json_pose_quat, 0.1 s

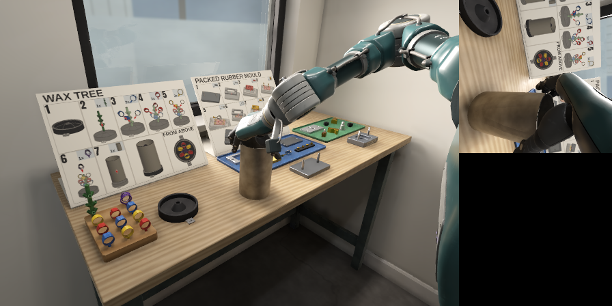R 476 -254 131, 13 -54 -83, 97 23 0, 96, tips 15 -13 123, 21 106 124, 4 106 125, -13 107 121, -28 104 102. Camera 142 304 414, 55 -73 -41, -79 -61 2
{"arm": {"position": [0.476, -0.254, 0.131], "rotation": [0.228, 0.591, 0.752, -0.182], "gripper": 0.096, "thumb": [0.015, -0.013, 0.123], "index": [0.021, 0.106, 0.124], "middle": [0.004, 0.106, 0.125], "ring": [-0.013, 0.107, 0.121], "little": [-0.028, 0.104, 0.102]}}

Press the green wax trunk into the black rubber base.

{"arm": {"position": [0.474, -0.249, 0.147], "gripper": 0.095, "thumb": [0.016, -0.013, 0.123], "index": [0.022, 0.106, 0.124], "middle": [0.004, 0.107, 0.125], "ring": [-0.013, 0.107, 0.122], "little": [-0.028, 0.105, 0.102]}}
